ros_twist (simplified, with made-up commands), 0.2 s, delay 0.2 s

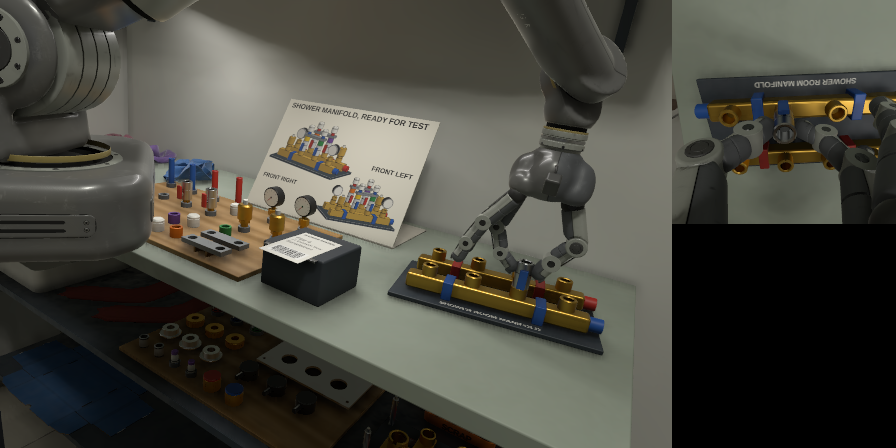R 696 -54 97, -3 1 -100, -67 74 3, 18, tips 0 -21 175, 30 96 176, 0 20 177, -30 96 176. Camera 172 -561 330, 36 88 -30, 93 -34 12

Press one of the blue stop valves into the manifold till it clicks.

twist: {linear: {x: 0.002, y: 0.003, z: 0.000}, angular: {x: 0.00, y: 0.00, z: 0.00}}
gripper: {position: 0.019}
thumb: {thumb_x: 0.000, thumb_y: -0.061, thumb_z: 0.016}
index: {index_x: 0.000, index_y: 0.000, index_z: 0.000}
middle: {middle_x: 0.000, middle_y: 0.081, middle_z: 0.026}
ring: {ring_x: 0.000, ring_y: 0.000, ring_z: 0.000}
